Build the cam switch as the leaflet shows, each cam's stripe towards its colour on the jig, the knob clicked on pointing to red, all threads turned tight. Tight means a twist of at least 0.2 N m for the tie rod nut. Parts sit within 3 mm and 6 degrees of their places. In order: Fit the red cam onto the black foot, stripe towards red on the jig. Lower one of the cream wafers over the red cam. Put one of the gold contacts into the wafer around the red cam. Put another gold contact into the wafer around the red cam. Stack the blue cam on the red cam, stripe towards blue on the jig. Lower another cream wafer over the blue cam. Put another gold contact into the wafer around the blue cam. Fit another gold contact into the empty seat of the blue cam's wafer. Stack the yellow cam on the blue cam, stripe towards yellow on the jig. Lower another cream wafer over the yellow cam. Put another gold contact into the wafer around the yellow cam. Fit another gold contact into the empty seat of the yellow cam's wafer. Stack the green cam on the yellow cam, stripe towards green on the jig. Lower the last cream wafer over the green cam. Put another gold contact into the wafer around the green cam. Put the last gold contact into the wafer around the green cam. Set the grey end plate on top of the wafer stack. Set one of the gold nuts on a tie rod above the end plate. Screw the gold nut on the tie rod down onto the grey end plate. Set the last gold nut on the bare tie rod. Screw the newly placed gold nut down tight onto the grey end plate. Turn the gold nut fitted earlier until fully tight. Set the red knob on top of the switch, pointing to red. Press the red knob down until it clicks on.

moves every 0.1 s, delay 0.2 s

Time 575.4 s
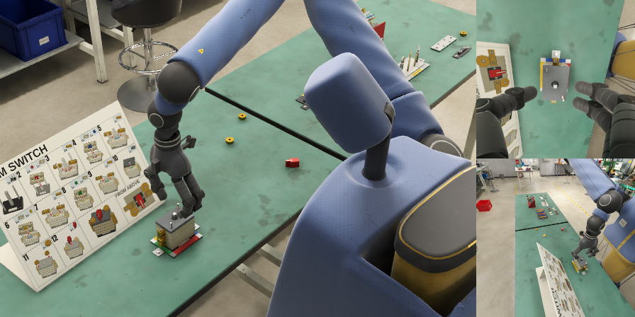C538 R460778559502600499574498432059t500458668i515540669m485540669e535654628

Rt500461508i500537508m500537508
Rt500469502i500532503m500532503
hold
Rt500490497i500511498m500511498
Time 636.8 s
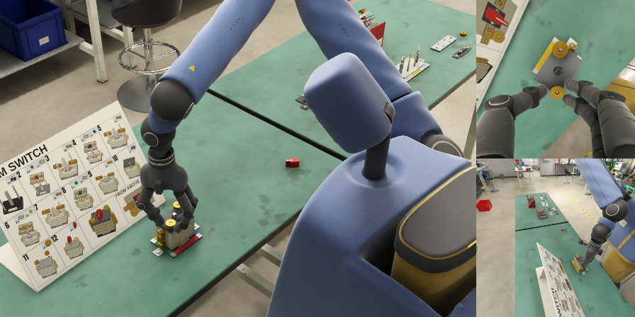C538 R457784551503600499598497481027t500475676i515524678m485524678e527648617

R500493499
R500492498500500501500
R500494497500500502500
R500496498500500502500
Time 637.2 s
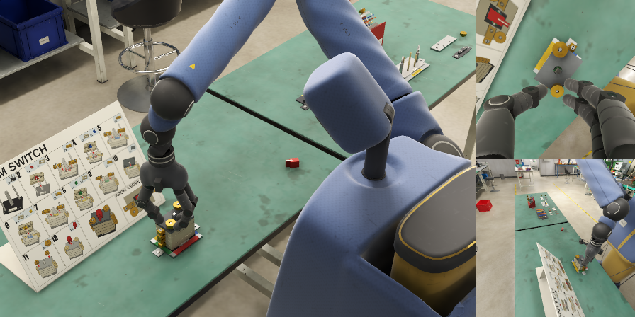C538 R457783551503600499598497481027t500475676i515524678m485524678e528647617

hold
hold
hold
hold
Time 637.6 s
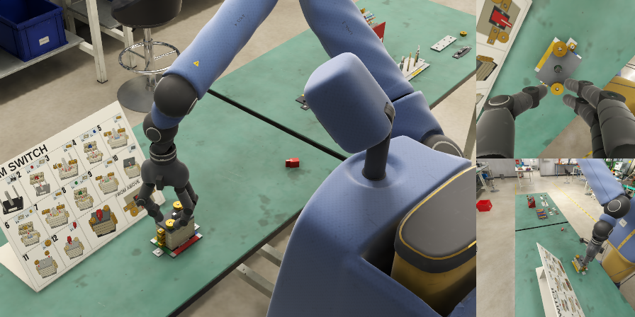C538 R457781551500600499598499481027t500475676i515524678m485524678e529646618

R500500498
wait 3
Rt500505500i500494500m500495500
Ri500491500
Rt500505500i500496500m500495500
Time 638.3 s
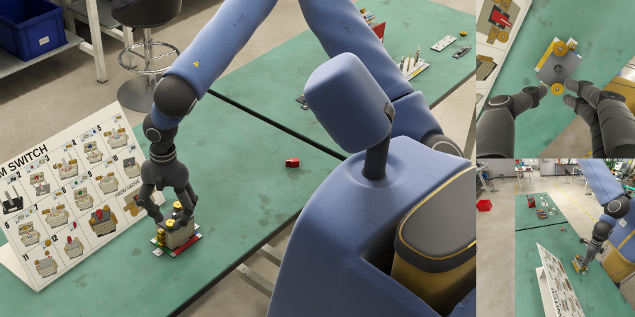C538 R457781550500600499598499481027t500475676i515524678m485524678e529646618

Rt500505500i500496500m500495500
Rt500501500i500501500m500499500
Rt500503499i500497500m500497499
Rt500501500i500501500m500499500
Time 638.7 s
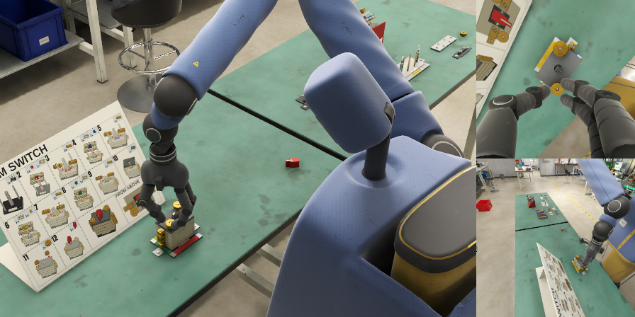C538 R457781550500600499598499481015t500481676i515518678m485518678e529646618

Rt500504499i500498499m500497499
Rt500507497i500495498m500494498
Rt500500501i500500501m500499500
Rt500499501i500501501
Rt500502500i500499500m500498500
R501500499501500500500t500499501i500499501m500501501
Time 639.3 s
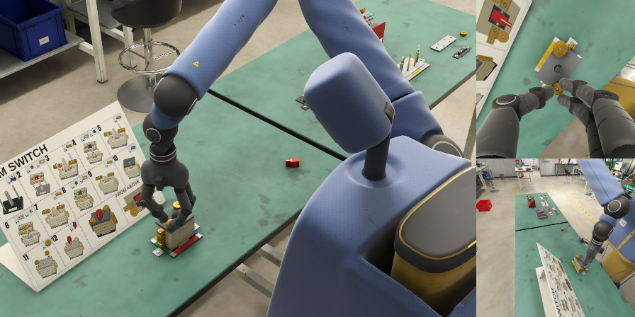C538 R457781550501600499598499481006t500485675i515515677m485514677e529646618

R501502499
R501503499501507501500
R501502499500523500500
R501502500500538500500t500498500i500500499e498510508
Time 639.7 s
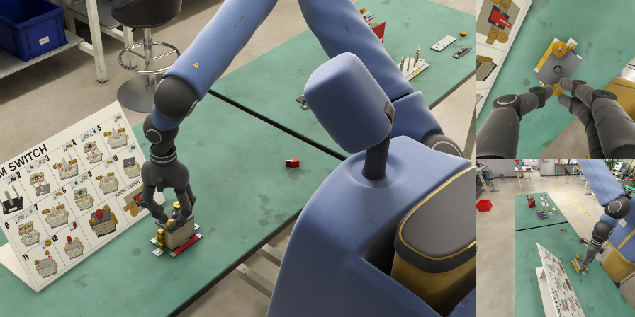C538 R457782550500600500598500480007t500485676i515515679m485514678e529646617

R501502500500547500500
R501501500500550499500
R501501500500550499500e497513509
R501501499501550499500i500501500
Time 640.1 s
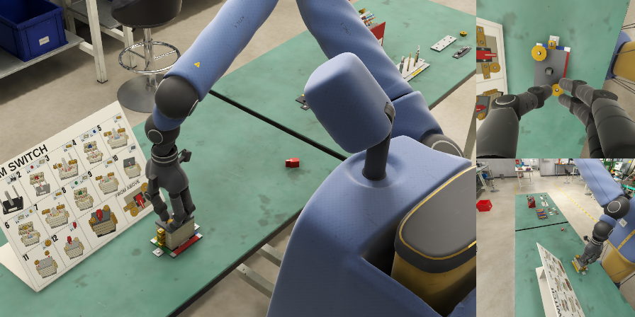C538 R457782551500600500572500430009t500483676i515514678m485515678e529650620

R501501498501550500500m500498499e497512508
R501501499500549500500i500501501
R502500499500547500500t500501500m500497499e499512509
R502500499500548499500t500505498i500497499m500496498
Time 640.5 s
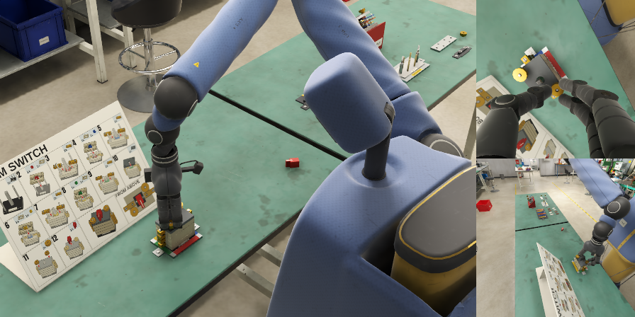C538 R458783551500600500506500400010t500482676i515515677m485516678e527654624

R501500498500548499500m500495498e498511507
R501501498500548500500
R501500498500547500500e499511507
R501500498500547500500m500496499
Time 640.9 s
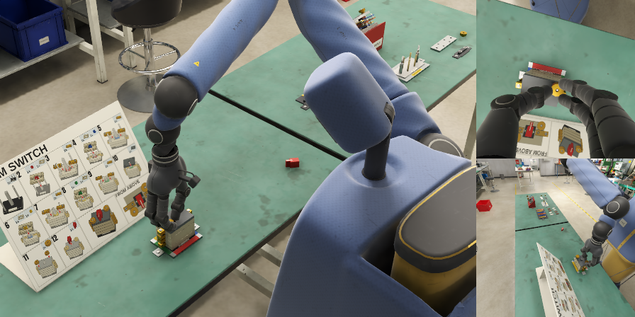C538 R458783551500600500439500421009t500484676i515514677m485515678e527659627

R501500498500548499500
R501501498500546499500e497511505
R500501498500544500500
R500501498500531500500
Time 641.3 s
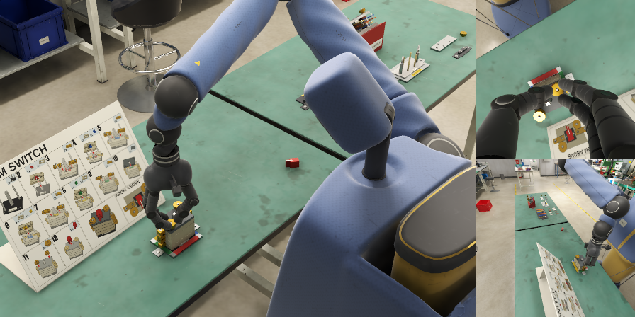C538 R458783551500600499402500479007t500484676i515514677m485515678e526664630

R501501498500514500500
hold
hold
R500498499
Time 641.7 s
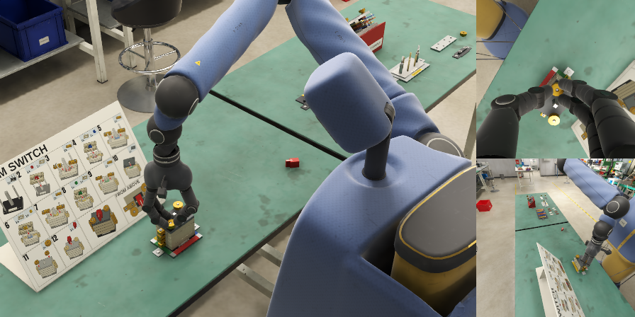C538 R458783550500600499401500516007t500484676i515514677m485515678e525666631

R500495499500496499500t500501500i500499500m500499500
R500496499501480500500t500499500i500501500m500501500e502492496
R500497499501463500500e502489494
R500498499501455500500m500502500
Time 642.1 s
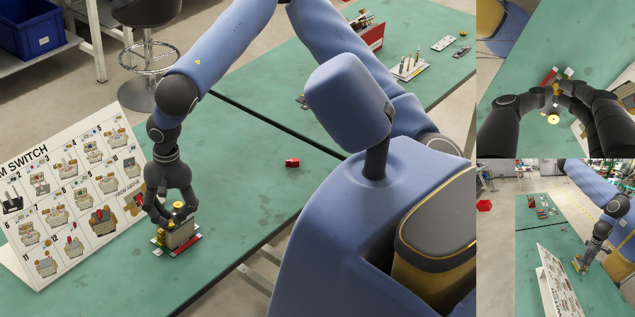C538 R458782550500600499401500510005t500486675i515514677m485513677e526666631

R499499500501453500500t500499500i500502500m500502500e503491497
R499499500500452500500t500498501i500502501
R499499499500452500500i500502501e504492498
R499500499500453501500
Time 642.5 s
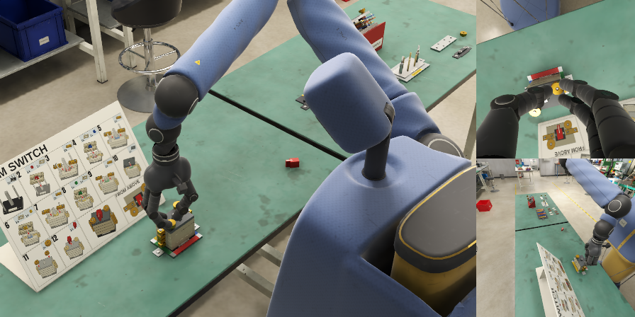C538 R458781551500600501416500446009t500484676i515515677m485516678e526661628

R499499499500453501500m500501500e503491495
R499499499500452500500t500499500
R500499499501452500500
R499499499500453500500e503491495
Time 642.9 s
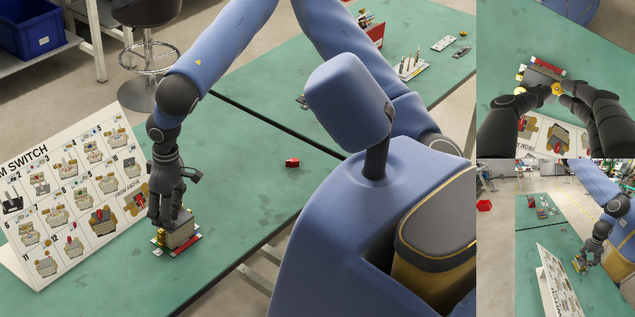C538 R458781551499600500471500404012t500482676i515517678m485517678e528657626

R499499499500453500500
R499499498500453501500
R499499498500452501500e503491494
R499498498500452500500
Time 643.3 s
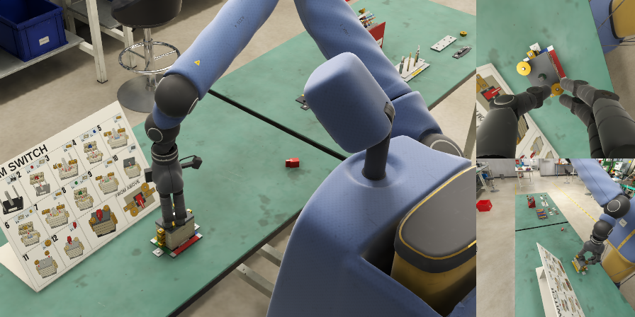C538 R457782551500600500541500409013t500481676i515517678m485517678e528653623

R499499498500452500500
R499499498500452501500e502491493
R500499498500451501500
R501499497500450500500
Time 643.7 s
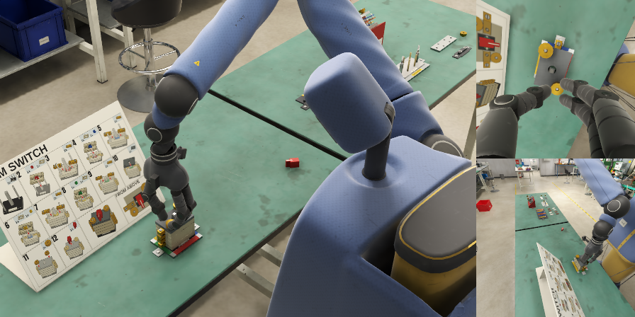C538 R457782551500600499591500458013t500481676i515517678m485517678e529649620

R500499497500450500500e501490490
R500499497500451501500
R500499497500451501500
R501499498500451500500e502490490
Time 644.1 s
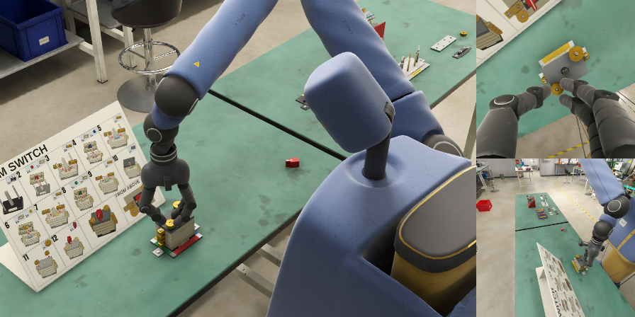C538 R457781550500600499595500531013t500481676i515517678m485517678e530644616

R501499499500451500500
R501499498500450501500e502489489
R501499498500450501500
R501499498500450500500
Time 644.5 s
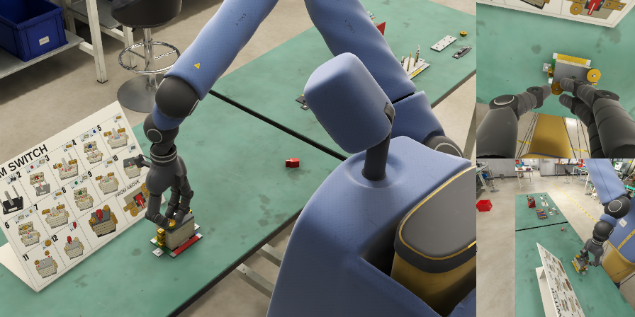C538 R457781550500600499549500587013t500481676i515517678m485517678e531639611

R501499498500450500500e502490488
R501499499500450500500
R502499499500450500500
R501498500500452501500e503490488
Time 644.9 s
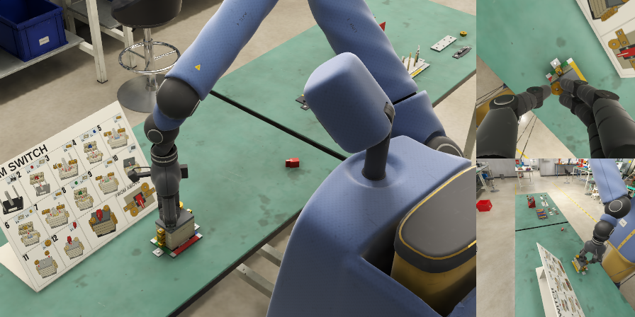C538 R458782550501600500477501597013t500481676i515517678m485517678e531634606

R500499500500455501500
R500499499500470500500
R500499499500488500500
hold
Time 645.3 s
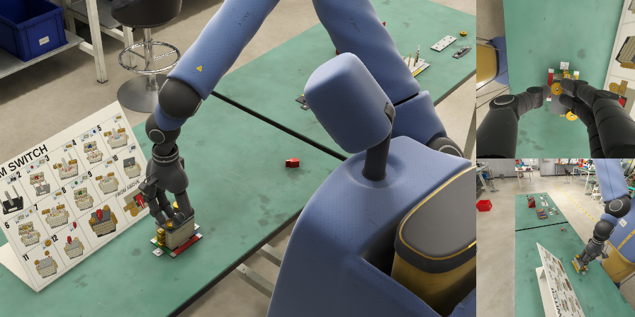C538 R458781550500600500421500561013t500481676i515517678m485517678e533629600

R500499499500500500500
hold
Rt500502500i500498500m500498500
R500502498m500499500
R500504498500501500500t500501500
